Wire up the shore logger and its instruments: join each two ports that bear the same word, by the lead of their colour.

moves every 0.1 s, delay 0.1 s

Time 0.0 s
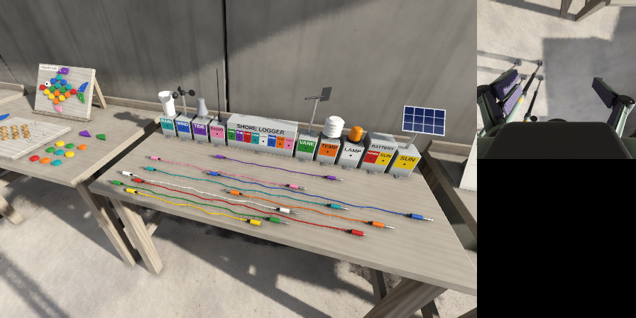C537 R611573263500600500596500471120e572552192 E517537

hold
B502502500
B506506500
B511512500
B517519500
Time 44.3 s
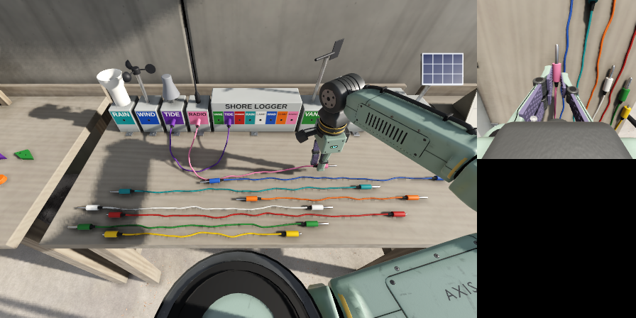C550 R560624352510599501511500401014e585554267 E500550

R496485506500480500500e498494502
R495487508500480500500
R494488509500480500500
R493490511500480500500
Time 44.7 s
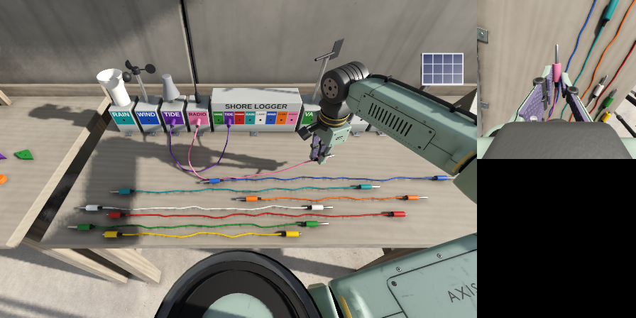C550 R559618355510599504538500408014e585552268 E500550

R492492512500481500500
R492495514500481500500
R491497514500480500500e497501513
R491498514500480500500e498501510
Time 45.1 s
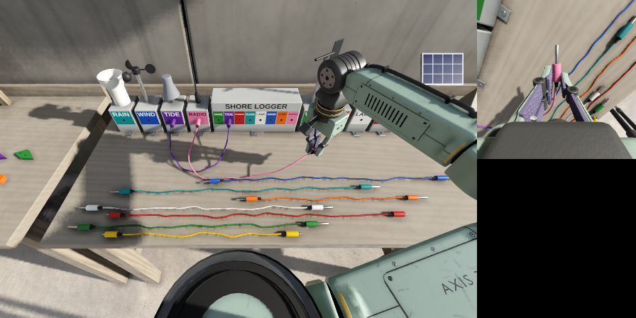C550 R555615360508599506562500422014e584554273 E500550

R491499514501480500500e497502512
R492500515501480500500
R492501515500480500500
R492501515500480500500
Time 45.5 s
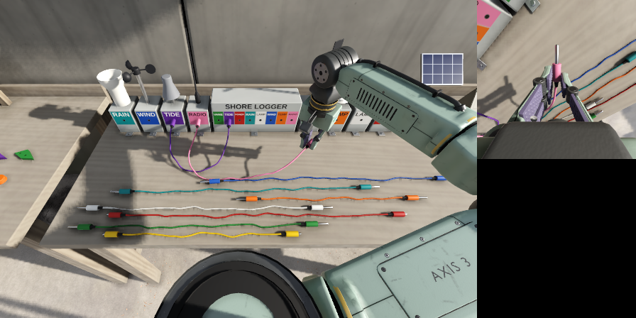C550 R552615366506599509582500443014e583555278 E500550

R492502514500481500500
R493502514501481500500
R494503515501480500500e496503512
R495504515500480500500
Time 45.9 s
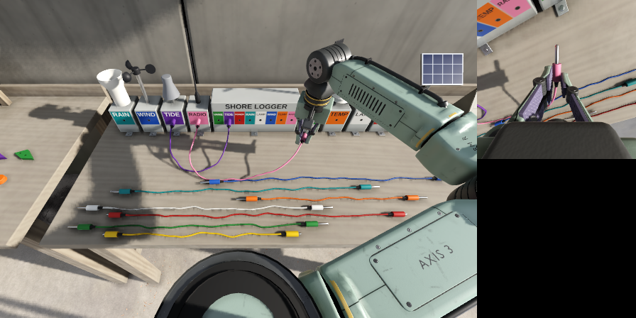C550 R549616372503599510595500467014e582558283 E500550

R495505515500481500500
R496506517500482500500
R496508519500483500500
R498509519500489500500
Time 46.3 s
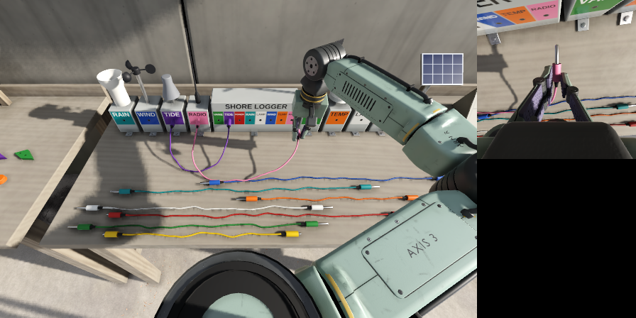C550 R547618378500599510600500493014e579561289 E500550

R499510517501494500500
R500506511
hold
hold
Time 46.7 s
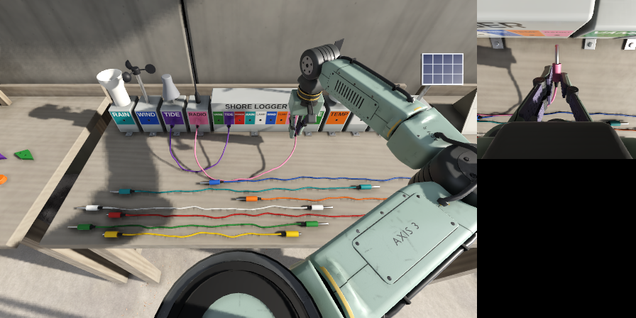C550 R546621384499599511600500502014e578564292 E500550

hold
R500500501
R500500503499501499500
R500500505
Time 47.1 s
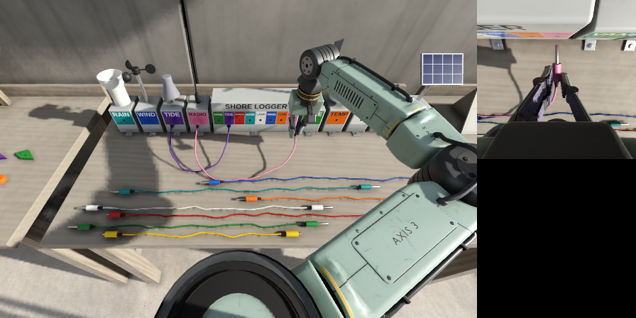C550 R546621384500599511600500501014e577563293 E500550

R500500505
R501500505
R500500504
R500500505
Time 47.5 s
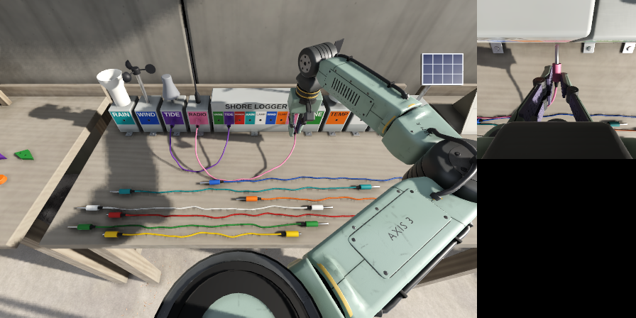C550 R546621386500600510600500501014e576564295 E500550

R500500505e498497502
R500500504
hold
hold
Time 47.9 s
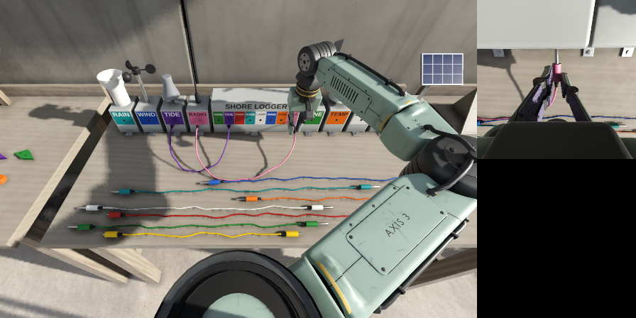C550 R546621388500600510600500501014e575563296 E500550

hold
R500500504
R500500508
R500500510
R500500511
